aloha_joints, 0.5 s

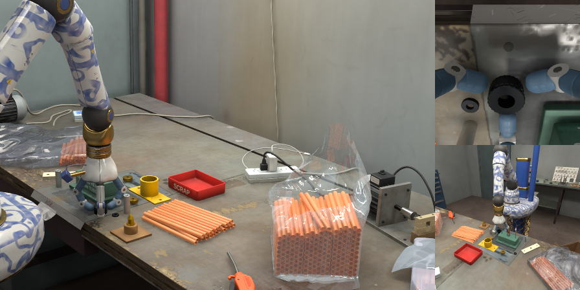R joints -3 35 12 124 -17 23 -31, 423 90 2, 0 0 -100, 49 87 0, 40, tips 0 -28 132, 24 13 132, -24 14 132. Torso joints 481. Base. Camera -387 -1312 718, 61 72 -32, 77 -64 2
[-0.059, 0.607, 0.211, 2.160, -0.302, 0.405, -0.545, 0.28, 0.000, -0.028, 0.132, 0.024, 0.013, 0.132, -0.024, 0.014, 0.132, 0.481, 0.000, 0.000, 0.000]

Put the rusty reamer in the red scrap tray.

[-0.005, 0.442, 0.285, 2.147, -0.218, 0.582, -0.568, 0.28, 0.000, -0.028, 0.132, 0.025, 0.014, 0.132, -0.024, 0.015, 0.132, 0.481, 0.000, 0.000, -0.001]
